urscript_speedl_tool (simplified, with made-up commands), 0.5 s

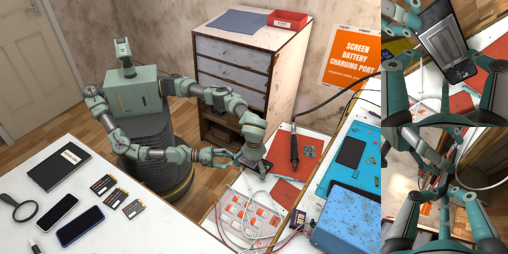R 112 894 758, 99 0 -16, 0 100 -1, 2, tips 0 -12 147, 6 5 146, -6 5 146. L 184 872 699, 6 99 11, 63 -12 77, 104, tips 0 56 146, 49 -28 147, -60 -32 145. Camera 891, -6 67 74, 100 8 0

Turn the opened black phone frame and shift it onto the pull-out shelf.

right: speedl(in_tool([0.000, 0.000, 0.000, 0.00, 0.00, 0.00]), a=5)
right: rq_move(254)
right: set_thumb([0.000, 0.000, 0.000])
right: set_index([0.000, 0.000, 0.000])
right: set_middle([0.000, 0.000, 0.000])
left: speedl(in_tool([0.000, 0.004, -0.032, 0.00, 0.00, 0.00]), a=5)
left: rq_move(89)
left: set_thumb([0.000, 0.000, 0.000])
left: set_index([0.000, 0.000, 0.000])
left: set_middle([0.020, 0.008, 0.001])
